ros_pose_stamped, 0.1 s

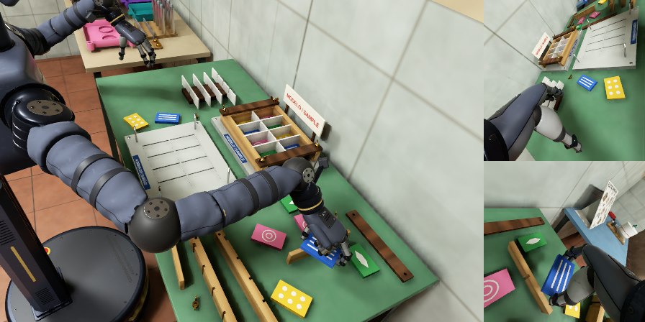R 516 -667 102, 1 -1 -100, 29 -96 1, 82, tips 15 -1 125, 24 95 125, 6 95 125, -10 42 56, -22 41 51. L 460 270 173, 0 0 -100, -58 82 0, 96, tips 15 12 123, 21 -106 124, 4 -106 125, -13 -107 122, -28 -104 102. Base. Camera 37 -884 801, 48 55 -68, 80 -59 9
right_pose: {position: {x: 0.5160, y: -0.6671, z: 0.1019}, orientation: {x: 0.990, y: 0.144, z: 0.003, w: 0.004}}
right_gripper: {position: 0.0816}
right_thumb: {thumb_x: 0.0150, thumb_y: -0.0015, thumb_z: 0.1247}
right_index: {index_x: 0.0239, index_y: 0.0950, index_z: 0.1255}
right_middle: {middle_x: 0.0058, middle_y: 0.0952, middle_z: 0.1252}
right_ring: {ring_x: -0.0100, ring_y: 0.0424, ring_z: 0.0560}
right_little: {little_x: -0.0220, little_y: 0.0415, little_z: 0.0508}
left_pose: {position: {x: 0.4598, y: 0.2697, z: 0.1733}, orientation: {x: -0.302, y: 0.953, z: -0.001, w: 0.002}}
left_gripper: {position: 0.0960}
left_thumb: {thumb_x: 0.0150, thumb_y: 0.0120, thumb_z: 0.1231}
left_index: {index_x: 0.0211, index_y: -0.1057, index_z: 0.1242}
left_middle: {middle_x: 0.0040, middle_y: -0.1062, middle_z: 0.1253}
left_ring: {ring_x: -0.0125, ring_y: -0.1069, ring_z: 0.1215}
left_little: {little_x: -0.0281, little_y: -0.1044, little_z: 0.1022}
base: {forward: 0.0000, left: 0.0000, turn_left: 0.000}

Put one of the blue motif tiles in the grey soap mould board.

right_pose: {position: {x: 0.5158, y: -0.6155, z: 0.1117}, orientation: {x: 0.977, y: 0.213, z: -0.001, w: -0.001}}
right_gripper: {position: 0.0669}
right_thumb: {thumb_x: 0.0171, thumb_y: 0.0419, thumb_z: 0.1205}
right_index: {index_x: 0.0226, index_y: 0.0735, index_z: 0.1257}
right_middle: {middle_x: 0.0061, middle_y: 0.0736, middle_z: 0.1229}
right_ring: {ring_x: -0.0105, ring_y: 0.0418, ring_z: 0.0567}
right_little: {little_x: -0.0213, little_y: 0.0417, little_z: 0.0514}
left_pose: {position: {x: 0.4600, y: 0.2696, z: 0.1734}, orientation: {x: -0.302, y: 0.953, z: -0.001, w: 0.002}}
